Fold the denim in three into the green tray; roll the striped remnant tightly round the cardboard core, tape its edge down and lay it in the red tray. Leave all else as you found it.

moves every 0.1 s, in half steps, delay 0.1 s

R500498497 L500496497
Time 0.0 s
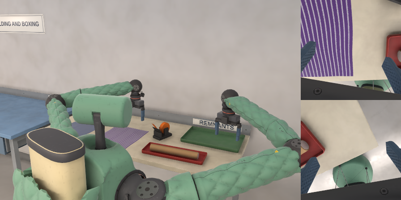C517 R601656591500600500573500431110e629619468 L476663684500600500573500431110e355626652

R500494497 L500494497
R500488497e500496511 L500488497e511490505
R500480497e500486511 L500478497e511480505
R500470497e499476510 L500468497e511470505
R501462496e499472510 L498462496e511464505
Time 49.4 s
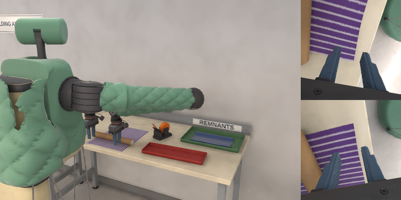C517 R448695650500600500453500412034e553604593 L402695674500600500453500412033e302587727

R497538497 L500536497e518522501
R500532497 L500532497
R500524497501500501493e496514502 L500524497500500500494
R500512500 L501512499
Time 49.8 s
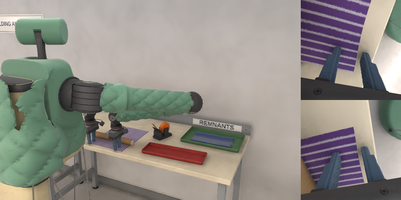C517 R447702650500600501453501412034e552608593 L403703674500600500453501412031e304591727

R501506501500500500486 L501504501500500500489
R501506501 L503504503
R501506501500500500490 L502504504500500500490
R503506503500500500490 L502504504500500500490
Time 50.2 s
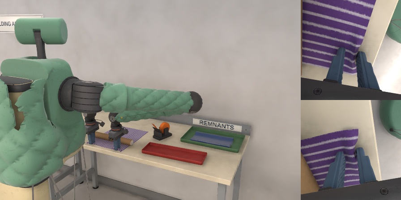C517 R448702651501600501453501412010e552608594 L403703674501600501453501412010e304591727

R501506501499500501495 L502504504500500500495
R504506504499500501495 L503504506500500500495
R504506504 L504504507
R504506504 L503504506
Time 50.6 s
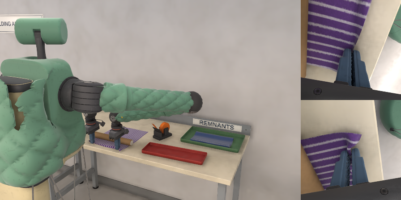C517 R448702652500600501453501412006e552608594 L404703675501600501453501412002e304591727

R504506504 L502504504
L500504503
R503500503 L502498504
R503484503 L502482504499500501500
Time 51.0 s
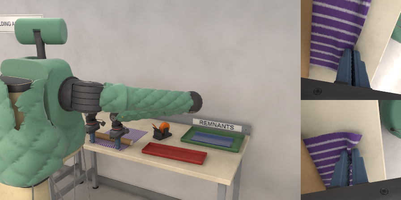C517 R449702653500600501453501412006e552608594 L404702676501600501453501412002e304591727

R503470503 L503468503
R501472499 L500472500
R500486497
hold
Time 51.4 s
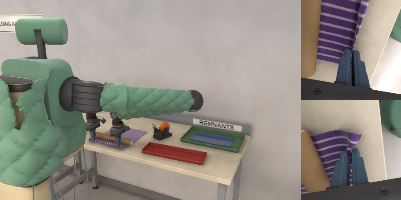C517 R449698654500600501453501412006e553606593 L404698677500600500453500412002e303588727

hold
hold
hold
R501498499 L501498499
